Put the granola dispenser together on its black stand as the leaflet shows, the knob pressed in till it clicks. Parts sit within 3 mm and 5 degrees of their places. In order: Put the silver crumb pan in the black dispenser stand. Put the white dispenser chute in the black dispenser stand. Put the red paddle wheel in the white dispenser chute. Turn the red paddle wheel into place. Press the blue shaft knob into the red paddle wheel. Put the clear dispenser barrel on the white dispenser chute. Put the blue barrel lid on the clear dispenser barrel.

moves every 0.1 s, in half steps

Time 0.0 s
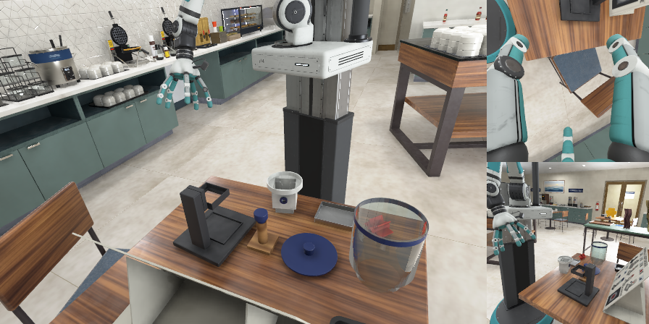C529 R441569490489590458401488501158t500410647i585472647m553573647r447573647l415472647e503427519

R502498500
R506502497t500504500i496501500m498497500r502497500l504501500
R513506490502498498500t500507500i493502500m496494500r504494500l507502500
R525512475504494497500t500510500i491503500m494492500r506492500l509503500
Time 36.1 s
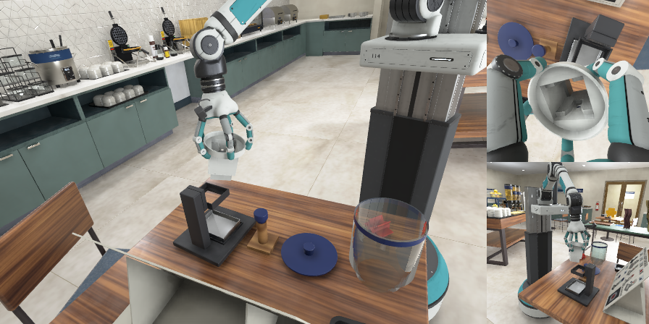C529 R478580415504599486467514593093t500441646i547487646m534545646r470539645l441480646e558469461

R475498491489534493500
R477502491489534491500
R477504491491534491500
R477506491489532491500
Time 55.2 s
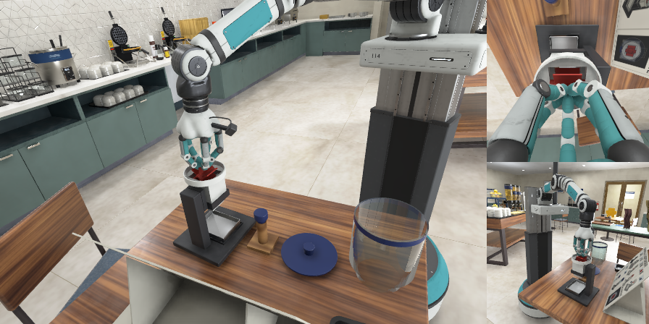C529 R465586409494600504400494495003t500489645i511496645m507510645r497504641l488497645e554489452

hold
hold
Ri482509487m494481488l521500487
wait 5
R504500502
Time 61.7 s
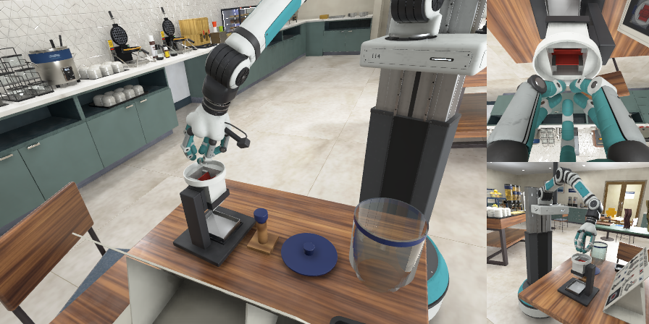C529 R463580410459587526409460489019t500482646i517495646m510514646r489514647l483494647e563476446

R497534506
R497542506502500500500
R498538504
R500522502500500500500
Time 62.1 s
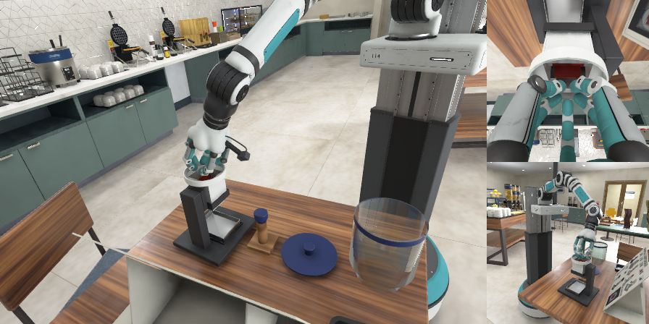C529 R463589410459587527409461488019t500482646i517495646m510514646r489514647l483494647e561482445

R500506502
R502498504
hold
R502498502
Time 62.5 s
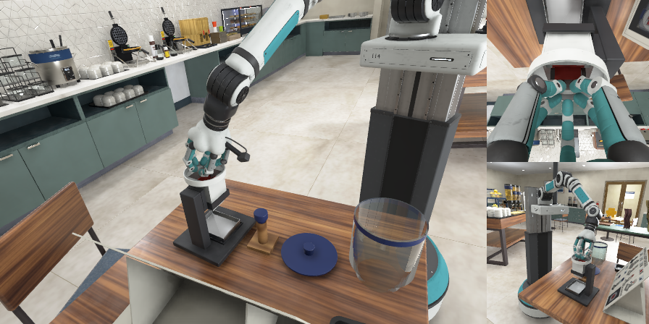C529 R463589410459587527409461489019t500482646i517495646m510514646r489514647l483494647e561482445

R502502502
R502506502
R502512502
R502514504
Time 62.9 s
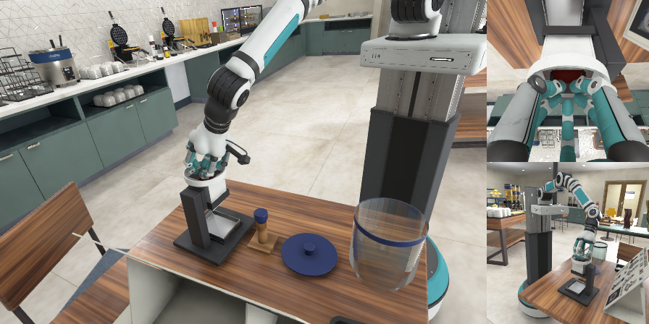C529 R463591410459587527409461489019t500482646i517495646m510514646r489514647l483494647e560483444

R497512506
R493504507
R493500507
R495498507
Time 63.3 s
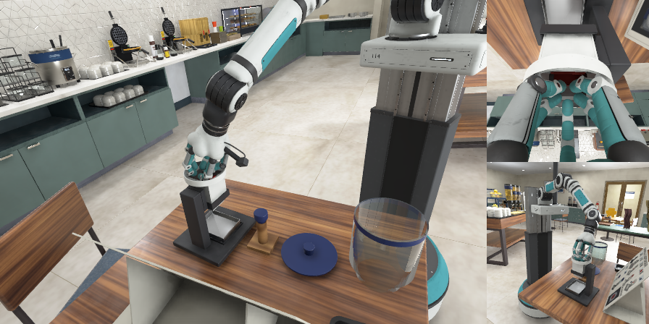C529 R461592411459587527409461489019t500482646i517495646m510514646r489514647l483494647e560485445

hold
hold
hold
R502494502
R504488500
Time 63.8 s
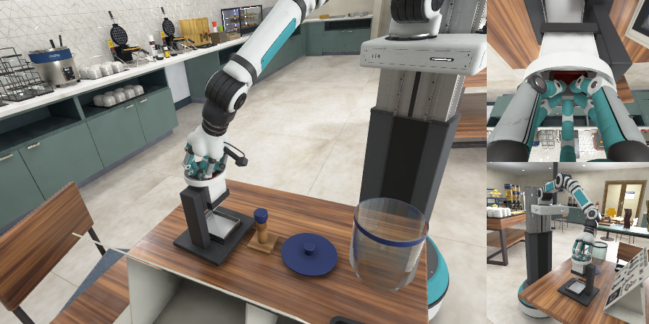C529 R461592412459587527409461489019t500482646i517495646m510514646r489514647l483494647e559485445

R506480499
R506472499
R508458499
R508452497
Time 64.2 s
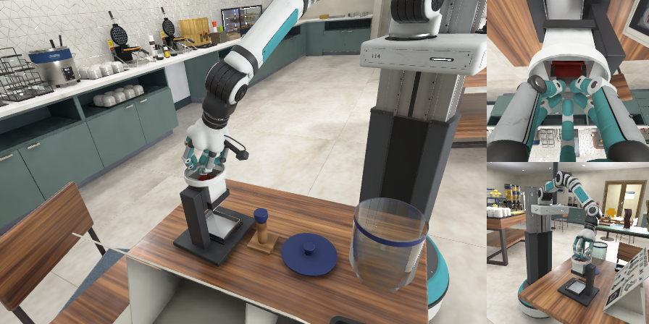C529 R462587411459587527409461489019t500482646i517495646m510514646r489514647l483494647e561481445

R506456497
R506470499
R504482500
hold
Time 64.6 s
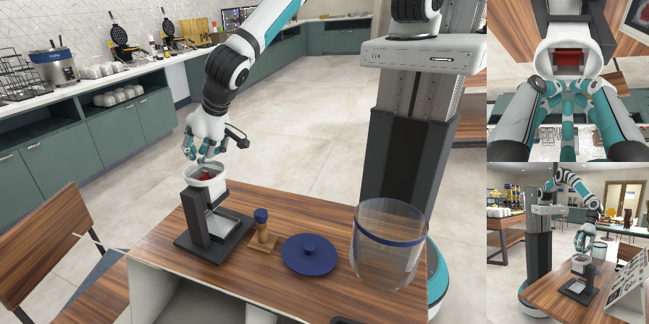C529 R463580410459587527409461489019t500482646i517495646m510514646r489514647l483494647e562476446

hold
hold
R498516504498502500500
R496534503
R495542505
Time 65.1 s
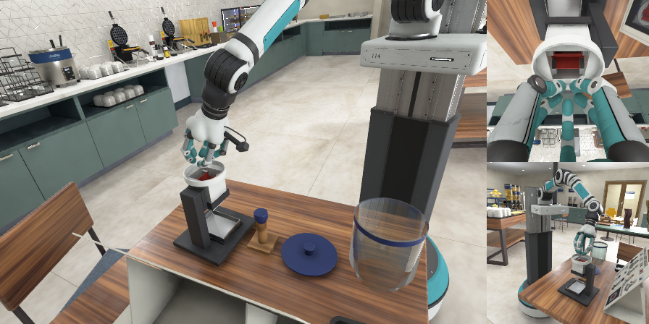C529 R463584410460588526409461490019t500482646i517495646m510514646r489514647l483494647e561479445

R498538504
R500522504
hold
hold
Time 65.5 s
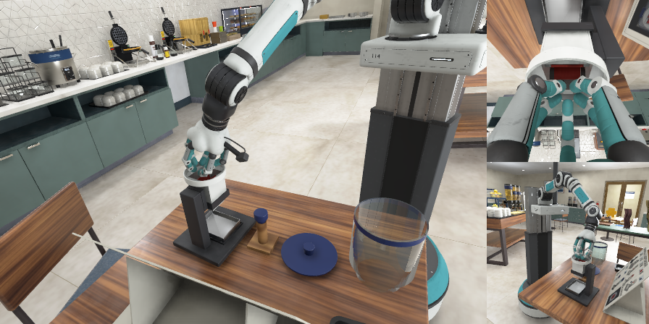C529 R462589411459588526409461490019t500482646i517495646m510514646r489514647l483494647e560483445

hold
R502502502
R502506502
R502510502
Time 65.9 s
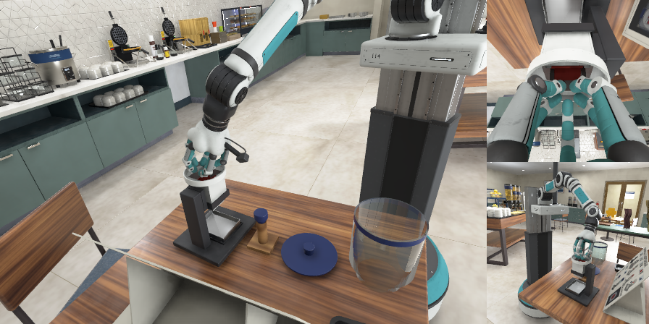C529 R462590411459588526409461490019t500482646i517495646m510514646r489514647l483494647e560483445

R502512502
R500512504500498502500
R497506506
R495502507
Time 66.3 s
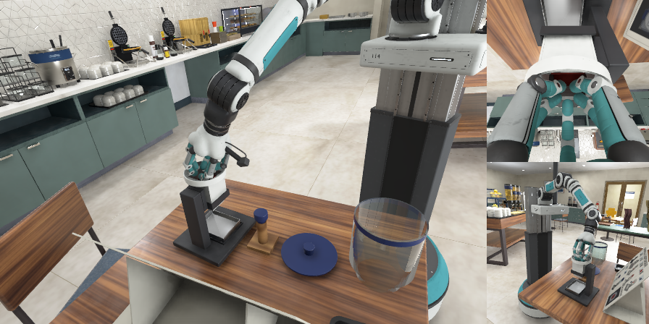C529 R462592411459587526409460489019t500482646i517495646m510514646r489514647l483494647e560484445

R493500507
R495498507
R495498505
hold
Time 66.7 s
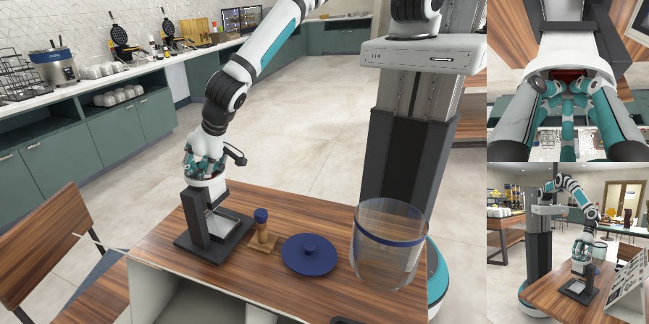C529 R461592412459587526409460489019t500482646i517495646m510514646r489514647l483494647e559485445

hold
hold
R502494502
R504490500l499501500
R506480499
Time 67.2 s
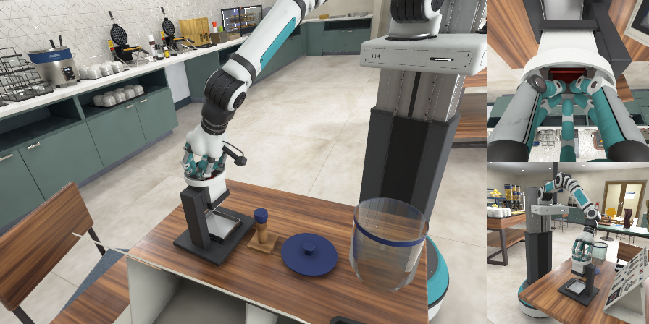C529 R461592412459587526409460489019t500482646i517495646m510514646r489514647l483494647e559485445

R508470499
R508458499
R508452499
R506456497
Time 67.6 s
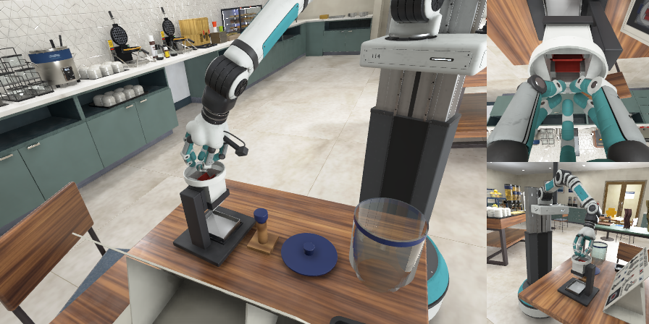C529 R462584411458587526409460489019t500482646i517495646m510514646r489514647l483495647e561479446

R506470499
R502484500
hold
hold
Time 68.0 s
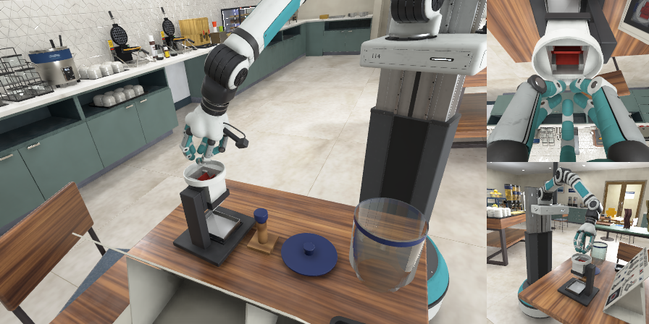C529 R462580410459587526409460489019t500482646i517495646m510514646r489514647l483495647e562476446

R502498502
R504496502
R512494499500500498500
R524492499500498498500
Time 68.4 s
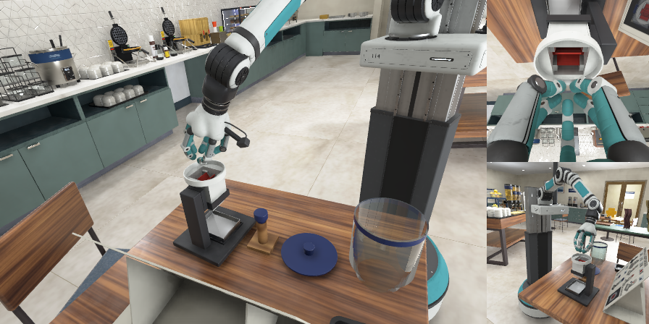C529 R464580410459588526409461489019t500482646i517495646m510514646r489514647l483495647e562476446

R545490495498496496500
R563490491497492494500t500498500i502499500m502503500r499502500l498499500
R582492490495490491500t500494500i506498500m504505500r497505500l495498500
R592500489495490491500t500491500i509497500m506508500r495508500l492497500
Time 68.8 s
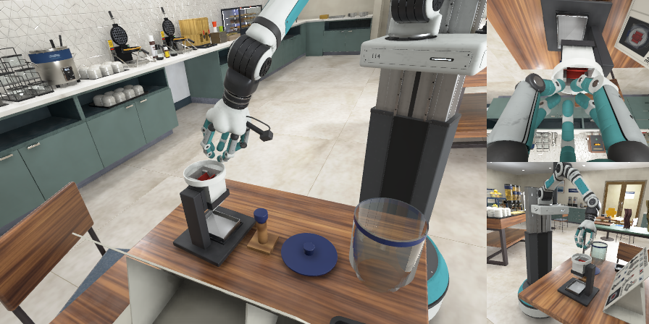C529 R479578408462590521408465484026t500478646i520494646m512517646r488517646l480494647e568465446

R592514485495490489500t500490500i511496500m507509500r493509500l490496500
R586532484495490489500t500489500i511496500m507510500r493510500l489496500
R571554480495490489500t500491500i509497500m506508500r494508500l490496500
R557570479495490489500l493498500
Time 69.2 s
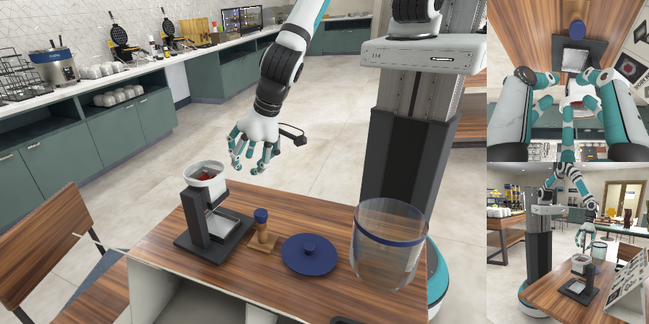C529 R496587404467593516407471478051t500466646i532490646m520527646r480527646l468490646e574460445

R537582474495490489500
R523586473495490489500
R511580475495490491500
R504568480495492493500
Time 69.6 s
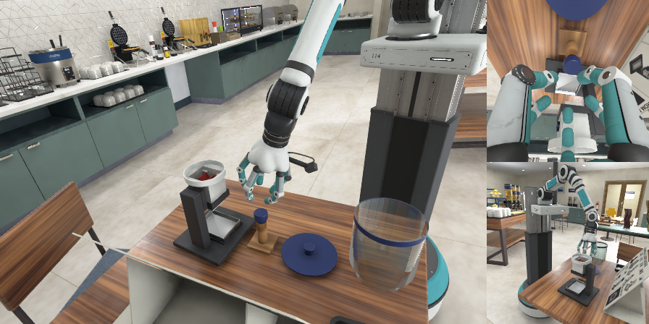C529 R500605398472595511407476472055t500464646i534489646m521529646r479529646l466489646e571470439

R501548488497494496500
R501530494498496498500
R498512498
R500502500
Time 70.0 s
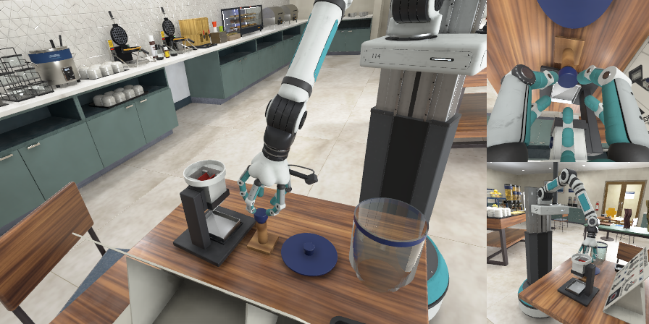C529 R500611396474596510407477470055t500464646i534489646m521529646r479529646l466489646e569477437

hold
hold
R500502504
R498510504
R498520504500500498500
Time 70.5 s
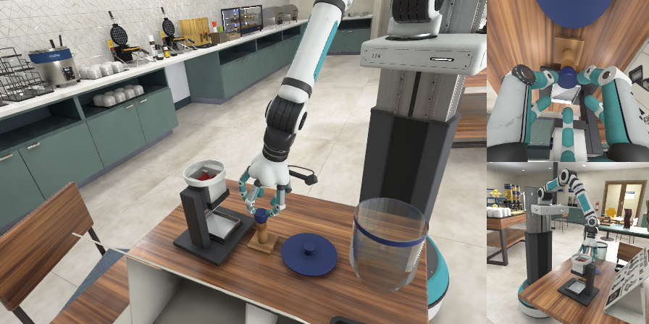C529 R500612396473596510407477470055t500464646i534489646m521529646r479529646l466489646e568478437

R500528504
R500530504
R500530504
R500522504
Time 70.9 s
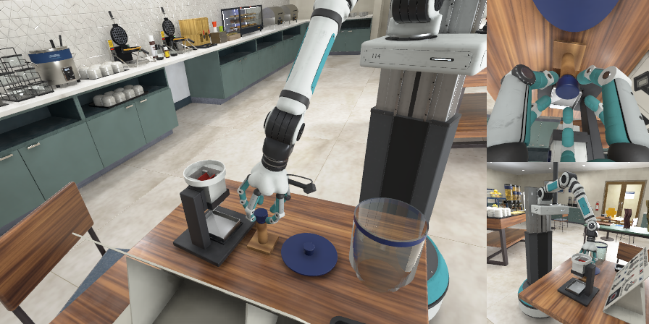C529 R500619396474596510407478470055t500464646i534489646m521529646r479529646l466489646e567483436

R502514504
R500504502
hold
R502498502
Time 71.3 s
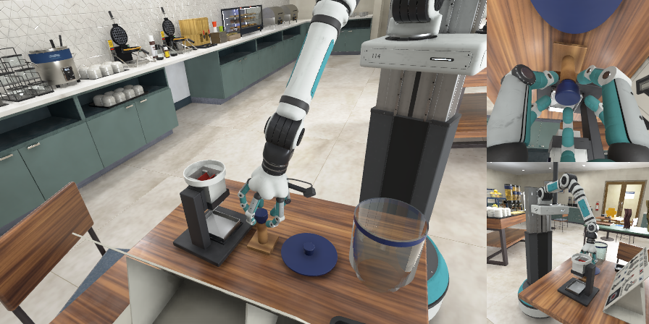C529 R500621396474596510407478470055t500464646i534489646m521529646r479529646l466489646e567485436

Rt500501500i499500500r501499500l501500500
Rt500504500i496501500m498497500r503496500l505501500
R500498502
Rt500504500i496501500r503496500
Rt500504500i496502500m498497500r503496500l505502500
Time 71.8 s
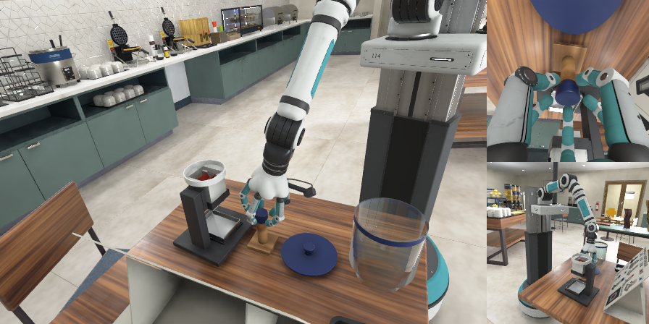C529 R500621396474596510407478470048t500468646i531490646m519527646r482525646l470490647e567485436

Rt500504500i496502500m498497500r503496500
Rt500504500i496502500m498497500r503496500l505502500
Rt500504500i496501500m498497500r503496500l505502500
Rt500504500i496501500m498497500r503496500l505502500
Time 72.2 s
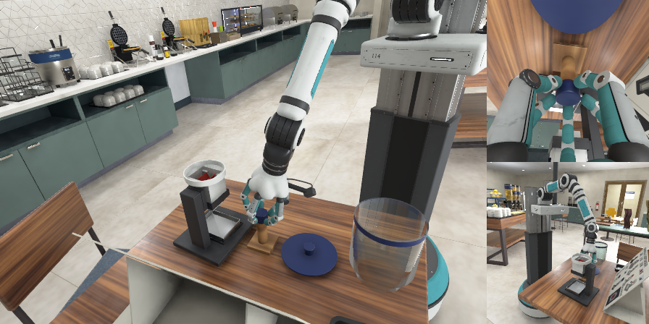C529 R500621396474596510407478470038t500473646i526492646m517523646r485521647l475492647e567485436

Rt500504500i496501500m498497500r501498500l505502500
Rt500499500i501500500m498497500r500500499l501500500
Ri501500500m498497500r500500499
Rm497497500
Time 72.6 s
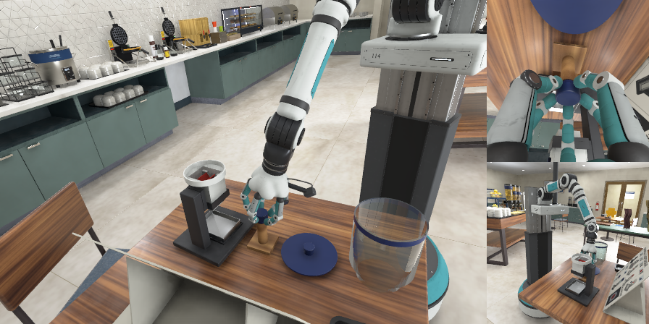C529 R500621396474596510407478470036t500473646i526492647m515520647r485521647l476492647e567484436

Rt500506498i491502497m496495497r505493497l509503496
Rt500516493i478507489m488484489r513481489l523507488
Rt500523488i468510480m482476481r519474480l532511479
Rt500518491i475508485m486480486r515479485l526509484
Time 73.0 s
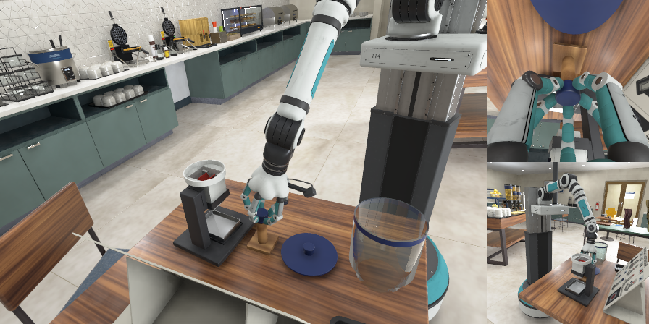C529 R500621396474596510407478470030t500476646i523493646m514519645r487519646l479493646e567485436

R500492502
R500486502
R500474502
R500464502
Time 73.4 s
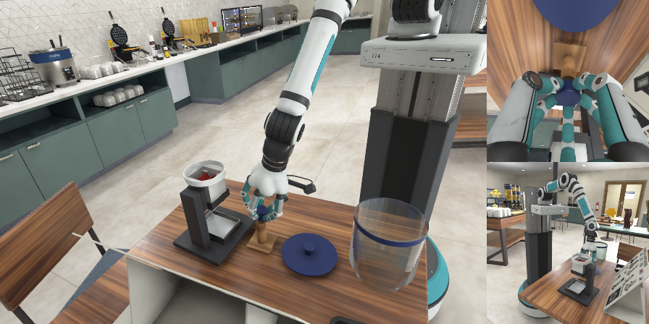C529 R500617396474596510407478470031t500476646i523493646m514519645r487519646l479493646e567482436

R502454502
R502446502
R502442502
R500444502
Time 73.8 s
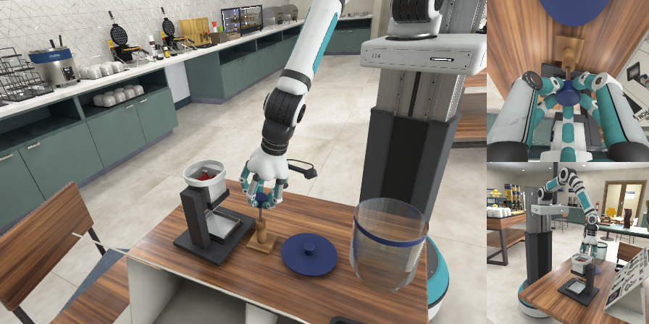C529 R500606396474596510407478470030t500476646i523493646m514519645r487519646l479493646e569474438

R500452502
R500460502
R500472502
R502480502
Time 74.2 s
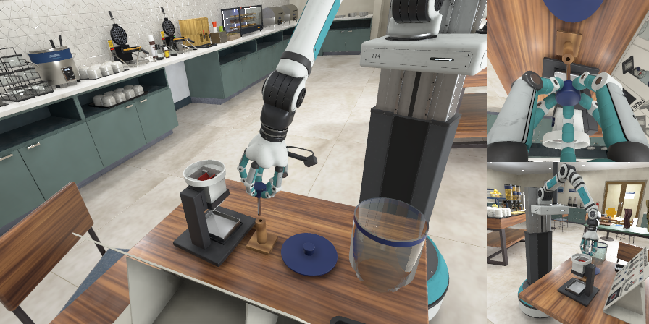C529 R500599396474596510407478470030t500476646i523493646m514519645r487519646l479493646e571469440

R502490502i475508485m485482487l526508484
hold
hold
R501498506498502502500
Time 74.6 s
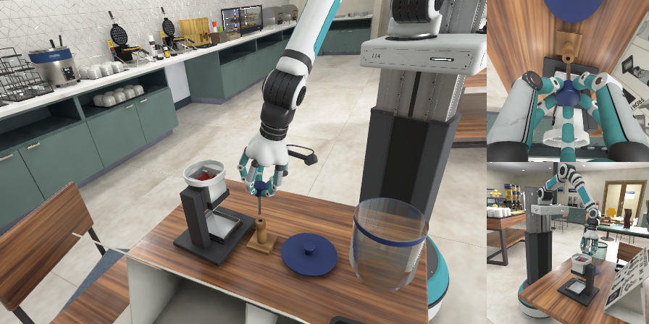C529 R500598396474596510407478470031t500476646i523493646m514519645r487519646l479493646e571468440

R501496512494506503500
R500496520489510507500
R501496528483514508500
R500496534479518510500
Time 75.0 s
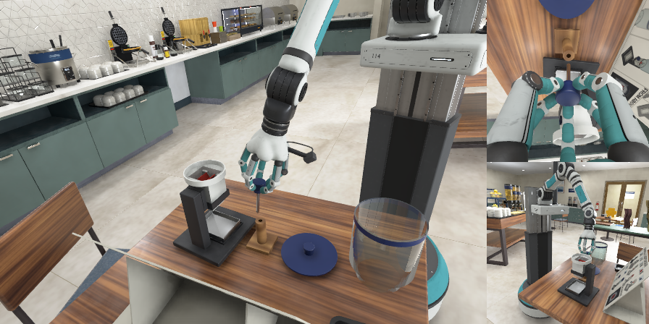C529 R500598400470595503406471481031t500476646i523493646m514519645r487519646l479493646e572464443

R499494538475522509500
R499494538473522507500
R501496540473522505500
R501498538471522503500
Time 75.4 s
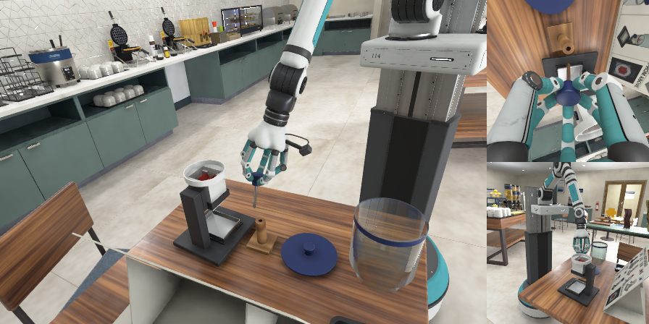C529 R500597407465593490406465502030t500476646i523493646m514519645r487519646l479493646e571458449

R502498536471522503500
R502500536472522501500
R504500535472522501500
R504502535472522501500
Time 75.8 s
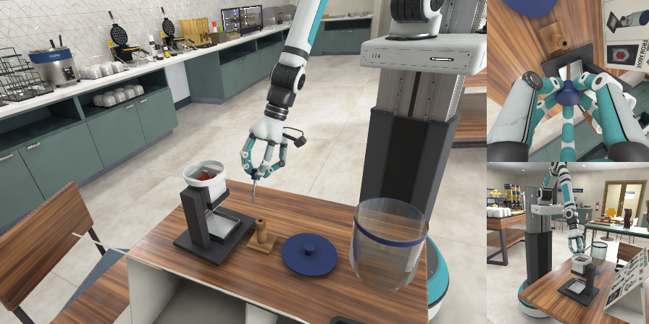C529 R500598414462589476409468525030t500476646i523493646m514519645r487519646l479493646e569455456

R506504535472522499500
R504504533470522498500
R504502533470520496500
R504502533472520497500
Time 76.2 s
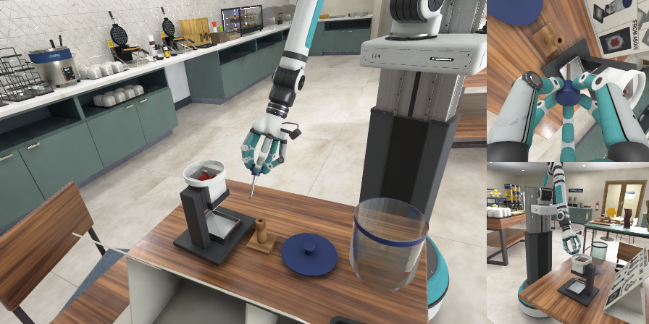C529 R500598420459584464414477545030t500476646i523493646m514519645r487519646l479493646e567454462

R502502532472522497500
R498504530470522494500
R498506530470520494500
R498506530470518494500
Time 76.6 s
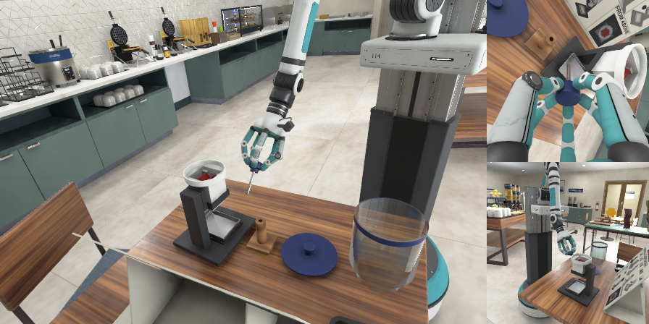C529 R500599426456577454422492562030t500476646i523493646m513519645r487519646l479493646e563456468

R498506530471518492500
R497504528471518492500
R497506528471518492500
R497506526469518492500
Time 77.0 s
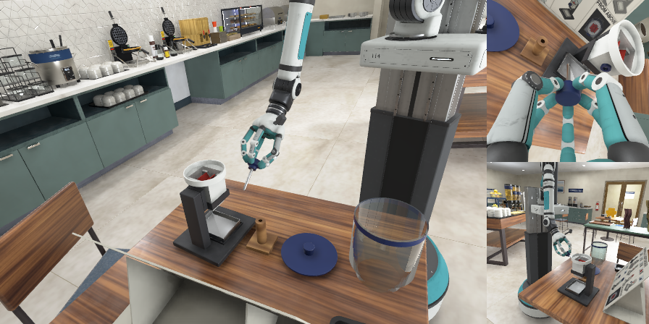C529 R498601432453568444431512571030t500476646i523493646m513519645r487519646l479493646e558460474

R497504526469516490500
R493504525469516490500i475509485m486482488r515480486l525509484
R491506523469516492500
R487506521467514492500
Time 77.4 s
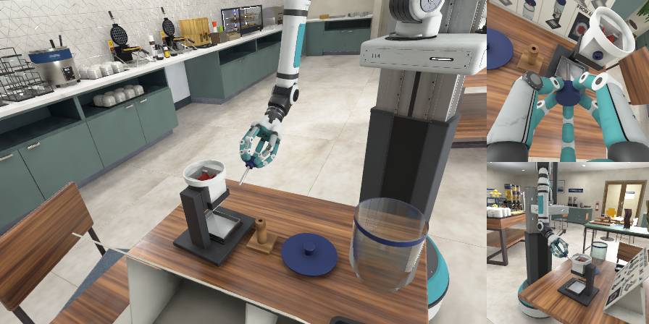C529 R497602436451558435441533574031t500476646i523493646m514519646r487519646l479493646e553466480

R486504518467512492500
R484504518467510492500
R484504518466510494500
R482504516466510494500
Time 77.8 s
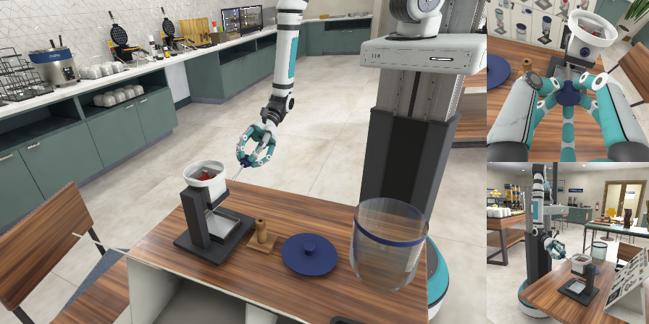C529 R493602439449545427449552568031t500476646i523493646m514519646r487519646l479493646e548475487

R480504516466508494500
R480504514466506494500t500519490i473509483m485480486r516478484l527509483
R483504510468504494500t500517490i475509484m486482487r515480485l525509484
R483504504474502497500
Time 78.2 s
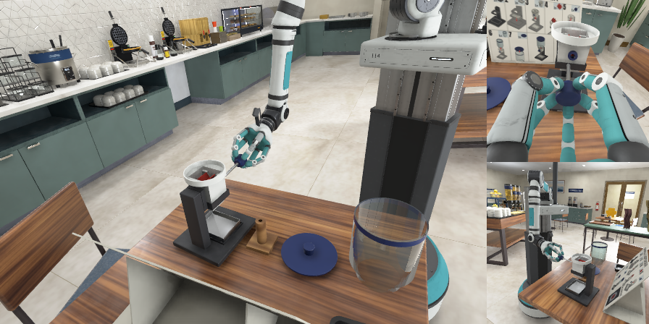C529 R488603441447530421455570556031t500476646i523493646m514519646r487519646l479493646e544485492

R484502496480500498500
R487500492
R493498491496500500500
hold
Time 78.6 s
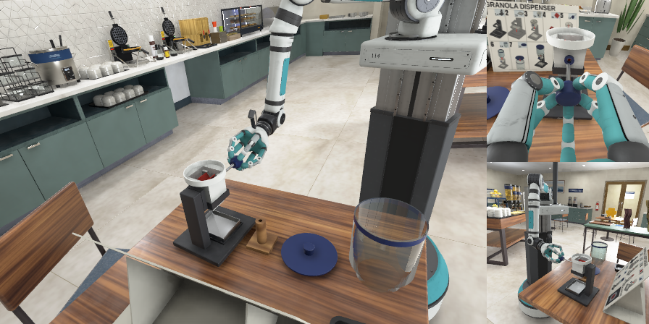C529 R485604440448523418456575549031t500477645i523494646m514519646r487519646l479494646e543490492

R502498498
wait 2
R500498498500502500500
R498498496
R497498494
